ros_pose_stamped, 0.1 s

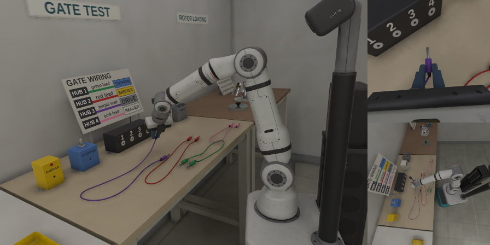R 585 -157 70, 40 -44 -81, -75 -67 -1, 14. Base. Camera 144 885 463, 26 -92 -29, -96 -25 -8
pose: {position: {x: 0.5848, y: -0.1574, z: 0.0705}, orientation: {x: 0.866, y: -0.390, z: 0.287, w: 0.122}}
gripper: {position: 0.0135}
base: {forward: 0.0000, left: 0.0000, turn_left: 0.000}

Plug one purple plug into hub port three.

pose: {position: {x: 0.5886, y: -0.1718, z: 0.0712}, orientation: {x: 0.894, y: -0.317, z: 0.300, w: 0.100}}
gripper: {position: 0.0000}
